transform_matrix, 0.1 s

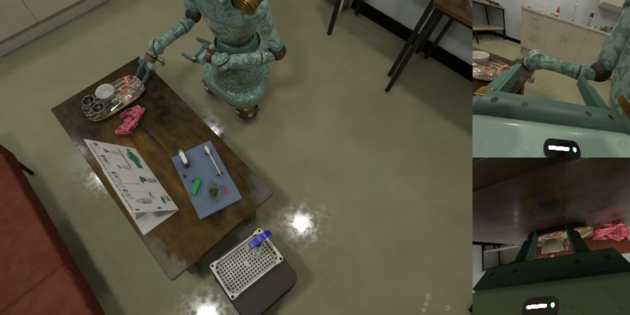R 582 -219 525, 75 -7 -66, 10 100 0, 56. L 344 14 738, 13 -99 -7, -99 -13 3, 110. Base. Camera 1024 1058 1866, -30 -34 -89, -69 72 -4
right matrix: -0.658 0.098 0.747 0.582 0.063 0.995 -0.074 -0.219 -0.750 -0.002 -0.661 0.525; gripper: 0.056
left matrix: 0.035 -0.991 0.127 0.344 -0.066 -0.129 -0.989 0.014 0.997 0.026 -0.070 0.738; gripper: 0.110
base: 0.000 0.000 0.000

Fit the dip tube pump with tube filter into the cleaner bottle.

right matrix: -0.658 0.098 0.747 0.588 0.063 0.995 -0.074 -0.220 -0.751 -0.002 -0.661 0.525
left matrix: 0.034 -0.991 0.127 0.344 -0.066 -0.129 -0.989 0.014 0.997 0.026 -0.070 0.738
